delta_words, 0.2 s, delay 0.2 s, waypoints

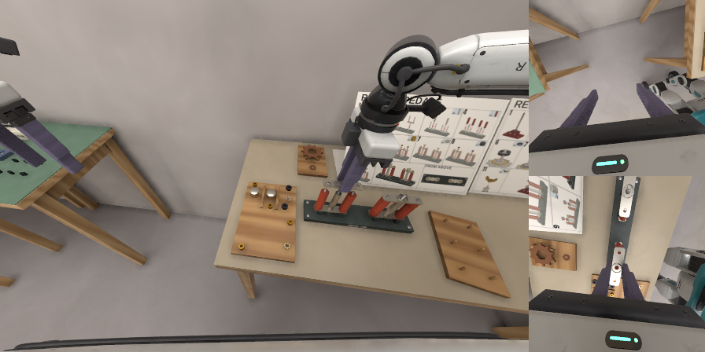R 200 339 282, 0 100 0, -13 0 -99, 24. L -459 268 278, 0 100 0, 98 0 -20, 92. Base. Head -1 48. Camera 497, 0 75 67, 100 0 0

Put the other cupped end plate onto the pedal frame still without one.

R left 2 down 4 close 24 L right 1 down 1 tipaway 0 B500500500 E502500
